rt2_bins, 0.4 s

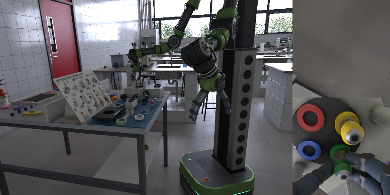R 509 -470 121, 15 -11 -98, 85 52 7, 12, tips 0 -15 145, 12 14 146, -12 13 146. L 443 594 175, 0 0 -100, -100 0 0, 126, tips 0 75 145, 12 -74 147, -12 -74 147. Base. Camera 840 1204 438, -23 -93 -27, -97 25 -4

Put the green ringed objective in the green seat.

0 128 128 129 128 128 128 254 128 120 131 128 136 131 128 135 131 128 128 128 128 128 128 0 128 128 128 128 128 128 128 128 128 128 128 128
